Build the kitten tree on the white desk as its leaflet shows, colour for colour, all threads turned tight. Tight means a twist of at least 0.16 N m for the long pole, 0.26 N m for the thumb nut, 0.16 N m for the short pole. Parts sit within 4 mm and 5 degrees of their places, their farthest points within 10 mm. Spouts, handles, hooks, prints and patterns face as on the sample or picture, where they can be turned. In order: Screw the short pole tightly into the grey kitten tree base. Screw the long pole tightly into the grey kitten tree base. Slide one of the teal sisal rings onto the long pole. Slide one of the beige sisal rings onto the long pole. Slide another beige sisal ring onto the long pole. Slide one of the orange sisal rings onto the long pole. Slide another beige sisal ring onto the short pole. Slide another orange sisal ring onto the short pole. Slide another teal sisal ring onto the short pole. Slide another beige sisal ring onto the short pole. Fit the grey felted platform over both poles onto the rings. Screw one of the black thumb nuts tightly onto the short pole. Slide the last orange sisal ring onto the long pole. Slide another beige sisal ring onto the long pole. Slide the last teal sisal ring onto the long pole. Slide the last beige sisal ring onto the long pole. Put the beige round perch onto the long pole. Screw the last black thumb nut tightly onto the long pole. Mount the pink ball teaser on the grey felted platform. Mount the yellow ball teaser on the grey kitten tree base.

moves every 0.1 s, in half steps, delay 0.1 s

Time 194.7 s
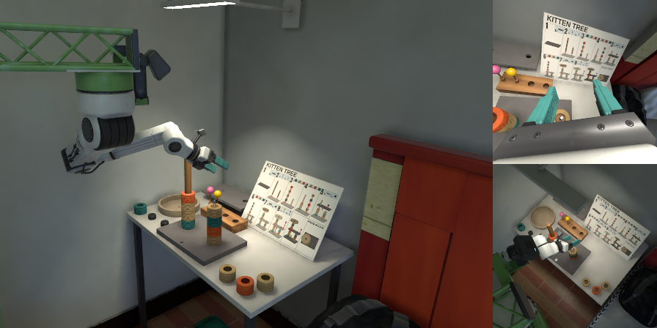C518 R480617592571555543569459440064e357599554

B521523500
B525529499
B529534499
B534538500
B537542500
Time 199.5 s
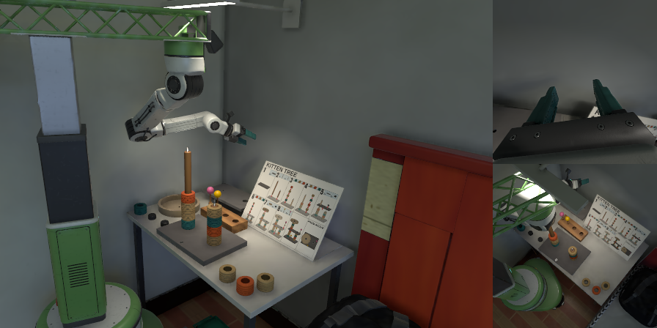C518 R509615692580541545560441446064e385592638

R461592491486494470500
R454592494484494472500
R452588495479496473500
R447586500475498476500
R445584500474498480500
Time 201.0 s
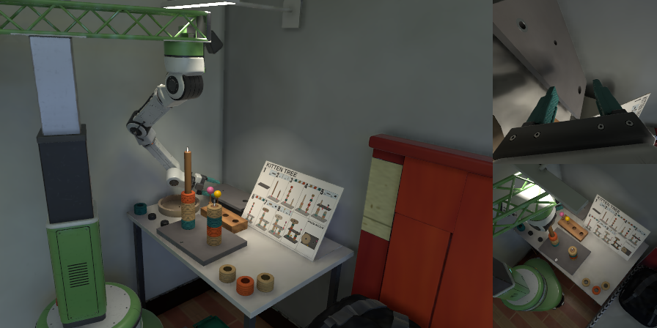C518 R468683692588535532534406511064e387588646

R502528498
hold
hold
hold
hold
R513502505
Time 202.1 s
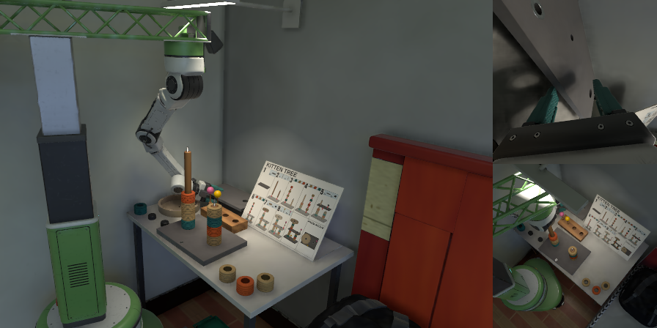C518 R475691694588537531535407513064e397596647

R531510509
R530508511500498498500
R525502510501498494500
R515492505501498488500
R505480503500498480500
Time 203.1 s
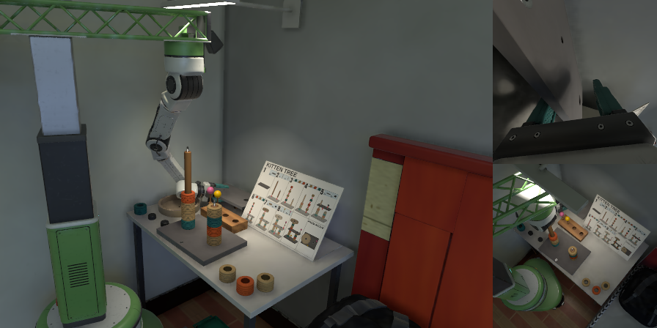C518 R482688697593517533514402512064e406604645

hold
R500500500500500500460
R500500500500500500460
R500500500500500500460
hold
R500498500
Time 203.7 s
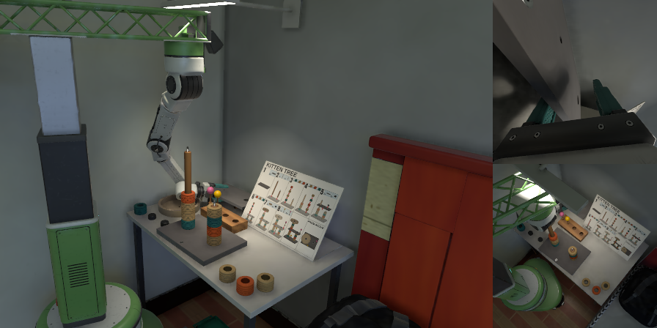C518 R482688697593515533512401512062e407605644

R500498500500500500460
R500498500500500500460
R500500500500500502460
hold
R500498500500500500500
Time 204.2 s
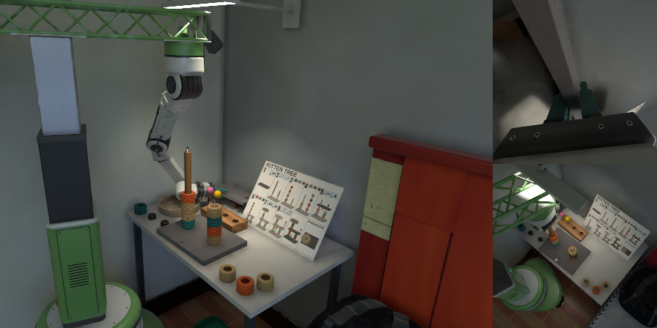C518 R482688697593516533513402512020e406604644

hold
hold
hold
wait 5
R497486495505500495500
R492474492508500490500
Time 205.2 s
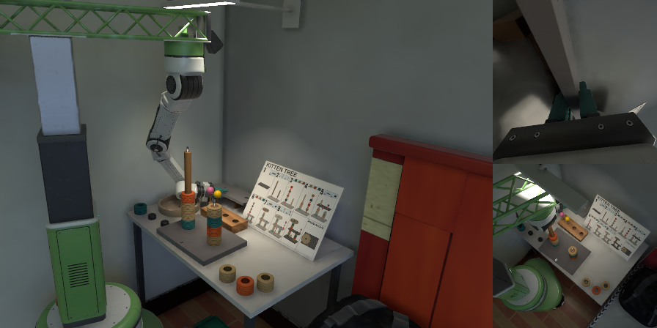C518 R482688697593516533513402512019e406604644

R486464489511500486500
R487458487514500483500
R488462487514500485500
R492472492510500490500
R495484497505500495500
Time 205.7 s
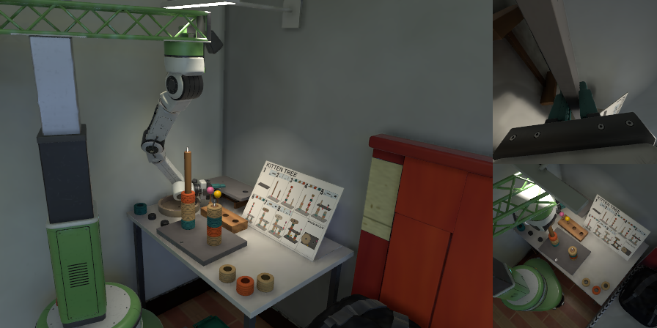C518 R479679694594502534502400501019e401605639

R498492498503500497500
R500498498501500496500
hold
hold
R490478498
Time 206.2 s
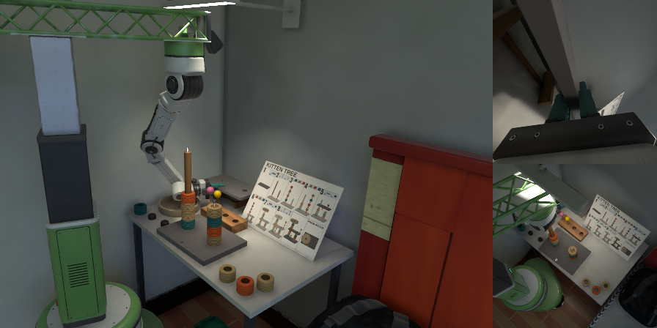C518 R478678694594501534500400501019e401605639

R475456492502500498500e451466499
R452434485503502497500e427446496
R440422476501506496500e416434490
R438414468500514498500e416424490
R446410457500520498500
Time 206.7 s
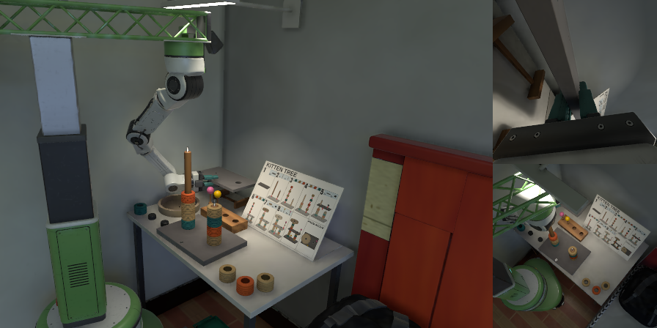C518 R467662689595501530501400500019e382590637

R471410444501526496500e438424492
R498410434503532497500e454426502
R528416430503538497500e475432521
R546424432500540498500e495438542
R562434432500540498500e511448554
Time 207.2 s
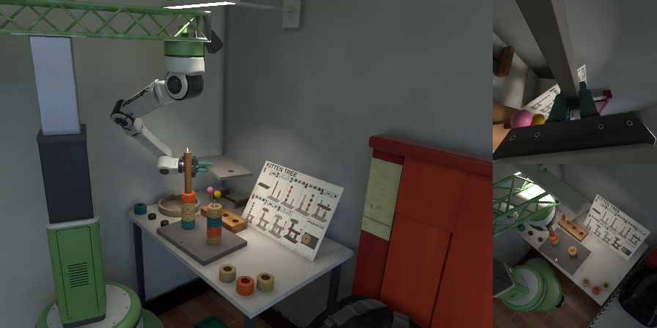C518 R466642674600500505500400500019e372574639

R572440432500538498500
R579446431501538496500
R580448434501538496500
R582450436500538498500
R582452436498538498500
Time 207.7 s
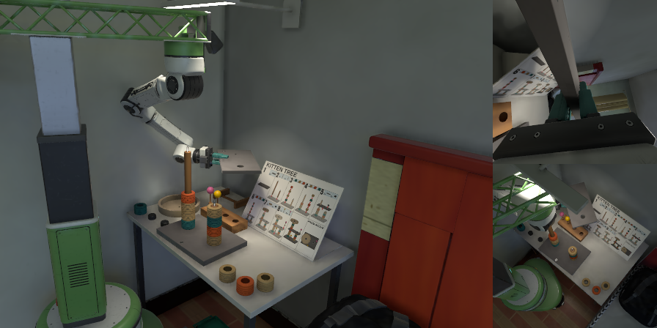C518 R486628657595500470500400499019e379563654

R580452436498538498500e578474573
R578450435500538498500e587472570
R578450435500538498500
R578450435498538498500
R577450437498538498500
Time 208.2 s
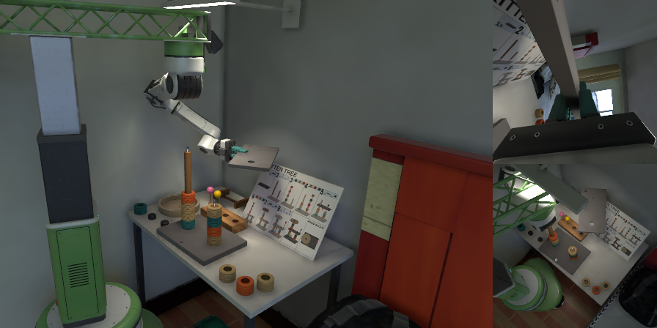C518 R509615638577500436500400500019e405554676

R575452439500538498500
R566454441500538498500
R557458445498536498500e593494523
R541466456498532498500e563510510
R525474469498524500500e540516503
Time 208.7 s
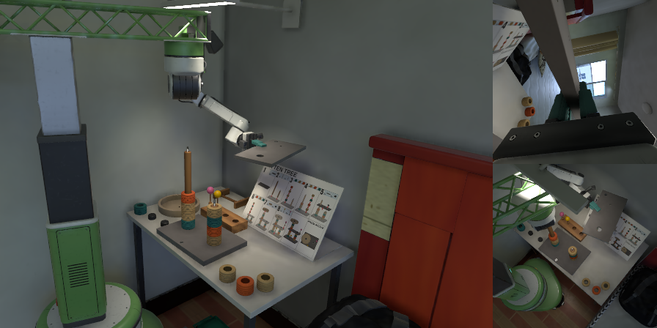C518 R524604625553500415499400499019e427550684

R512484484498512500500e518512500
Re504508499
hold
hold
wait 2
R500500500
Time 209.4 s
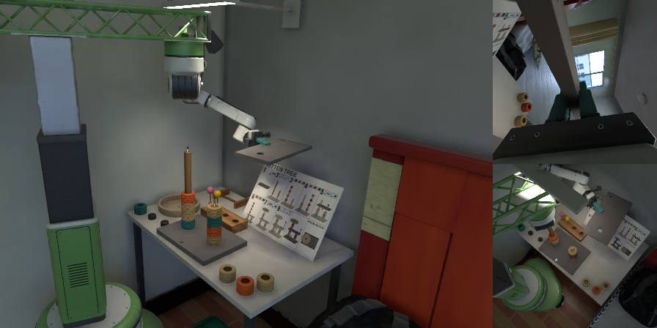C518 R527602622546500411500400500019e433552684

R500500502496500499500
hold
hold
hold
R503492488498510498500
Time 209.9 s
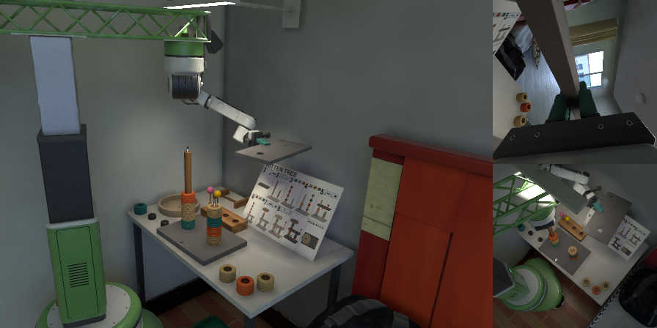C518 R527602622546499411500400501019e433552684

R505486479498520498500
R506480473500528498500
R501478469500534500500e557496502
R492478470498536500500e549508499
R486482472498536500500e546506498
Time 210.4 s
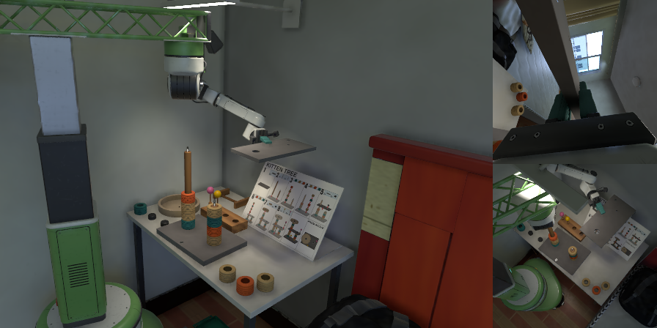C518 R527598615521500402500400500019e446551685

R479486477498536500500e550500497
R472488477498538500500e550494497
R465488480498538498500
R459490483498538498500
R454492484498538500500
